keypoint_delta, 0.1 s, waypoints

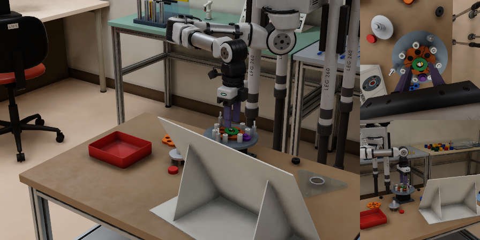R 151 677 1531, 0 100 0, 56 0 83, 43. Base. Camera 1591, -1 40 92, 100 1 0

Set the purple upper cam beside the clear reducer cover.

R505499497517500509482500489 B500500500
